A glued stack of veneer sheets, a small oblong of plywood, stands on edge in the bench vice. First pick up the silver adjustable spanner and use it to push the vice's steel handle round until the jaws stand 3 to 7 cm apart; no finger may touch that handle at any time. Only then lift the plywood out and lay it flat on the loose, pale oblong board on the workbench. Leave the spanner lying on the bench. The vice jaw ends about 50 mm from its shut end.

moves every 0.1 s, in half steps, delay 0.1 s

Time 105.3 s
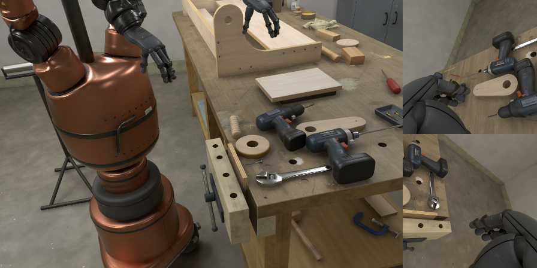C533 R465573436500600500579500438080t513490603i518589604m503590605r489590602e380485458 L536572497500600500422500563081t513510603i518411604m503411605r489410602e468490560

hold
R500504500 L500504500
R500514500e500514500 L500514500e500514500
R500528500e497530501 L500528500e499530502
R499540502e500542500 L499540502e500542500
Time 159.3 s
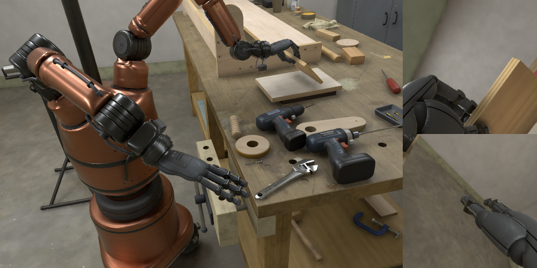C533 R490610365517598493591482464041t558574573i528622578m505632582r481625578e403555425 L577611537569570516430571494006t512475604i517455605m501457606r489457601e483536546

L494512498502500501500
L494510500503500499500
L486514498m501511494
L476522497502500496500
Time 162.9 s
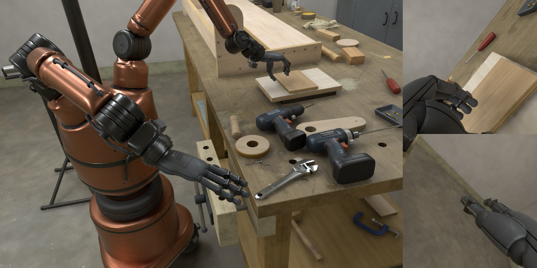C533 R490610365517598493591482464041t558574573i528622578m505632582r481625578e403555425 L562624535531595505406531485037t513485604i517437606m504436606r490436602e480531553

L492424499t499501500i500498500m500498500r500499500
L494422500r500499500
L496426498
L500438500t500501500
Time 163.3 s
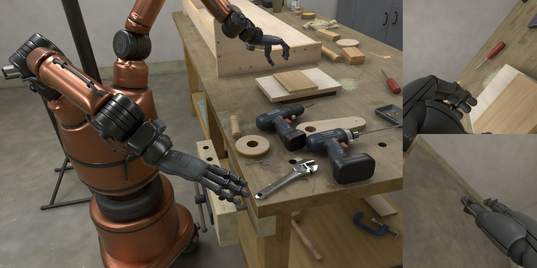C533 R490610365517598493591482464041t558574573i528622578m505632582r481625578e403555425 L560608534530595505406531485039t512486604i517435606m504434606r489435602e471524557

L502452501500502500500
L500472500
hold
hold
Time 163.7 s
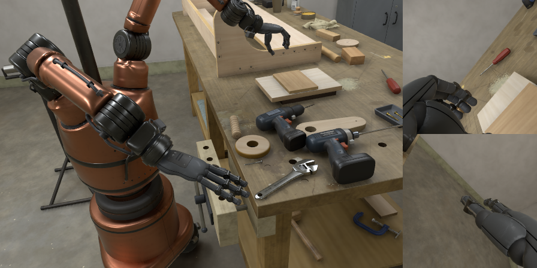C533 R490610365517598493591482464041t558574573i528622578m505632582r481625578e403555425 L560599534530595505406531486040t512487604i517435606m504434606r489434602e466521560

hold
hold
L499500502
hold
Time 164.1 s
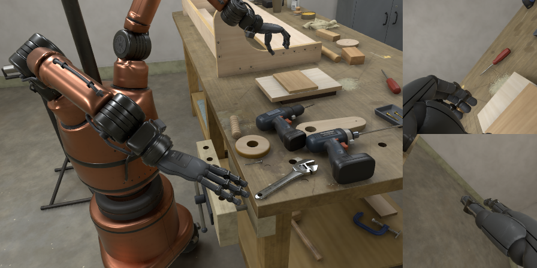C533 R490610365517598493591482464041t558574573i528622578m505632582r481625578e403555425 L561599534530595505406531486040t512487604i517435606m504434606r489434602e466521560

hold
hold
hold
hold
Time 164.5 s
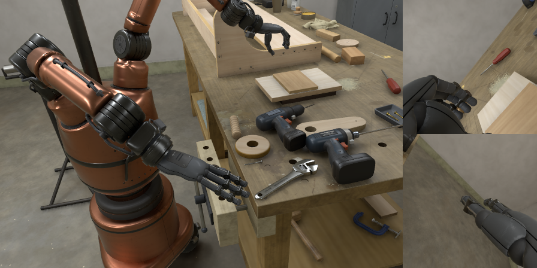C533 R490610365517598493591482464041t558574573i528622578m505632582r481625578e403555425 L561600534530595505406531486040t512487604i517435606m504434606r489434602e466521560

done
